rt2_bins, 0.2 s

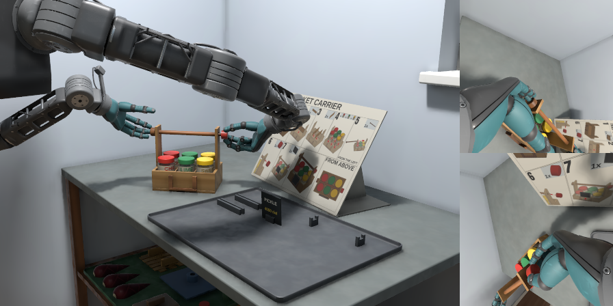R 572 -233 163, -47 88 0, 38 20 -90, 17, tips 15 29 124, 25 60 125, 6 62 126, -11 44 55. L 426 -53 209, 69 -68 -23, -46 -66 59, 96, tips 15 12 123, 21 -106 124, 4 -105 125, -13 -107 122. Base. Camera -543 -1120 474, 76 60 -25, 62 -78 0

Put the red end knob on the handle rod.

0 128 128 129 128 128 128 248 128 128 128 128 128 128 128 128 128 128 128 128 128 128 128 128 128 128 0 128 128 128 128 128 128 128 128 128 128 128 128 128 128 128
